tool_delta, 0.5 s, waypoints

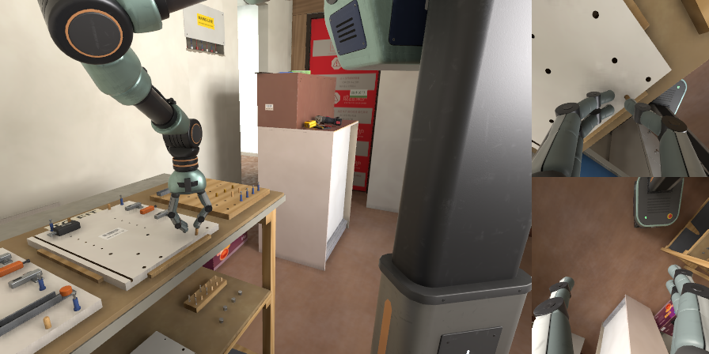R 604 113 921, 0 100 0, -99 0 -16, 126, tips 0 -75 146, 12 74 147, -12 74 147. L -193 330 678, 1 100 1, 96 -1 29, 13, tips 0 14 144, 12 -16 146, -12 -16 147. Base. Camera 393, 0 29 96, 100 0 0

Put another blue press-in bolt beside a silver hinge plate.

R498503499500500500500 L534527482502500510514t500509502i500495500m500495500 B500500500
